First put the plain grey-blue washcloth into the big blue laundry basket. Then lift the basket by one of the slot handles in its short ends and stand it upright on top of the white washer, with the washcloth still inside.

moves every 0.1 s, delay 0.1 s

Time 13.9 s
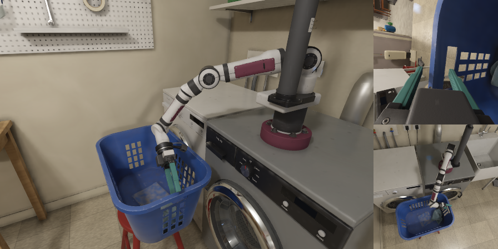C526 R490629374527561425470579553058

R508519477
R508519477
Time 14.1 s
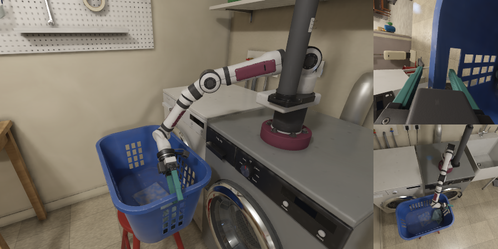C526 R492633368527561425470579553058

R506515481
R505512486
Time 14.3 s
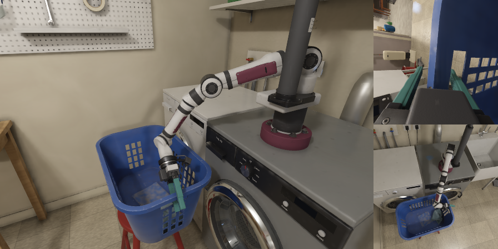C526 R494638364527561425470579553058

R503508492
R500504499
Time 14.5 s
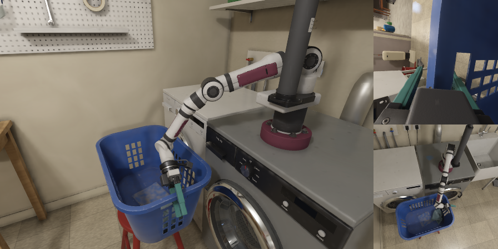C526 R495640361527561425470579553058

hold
hold
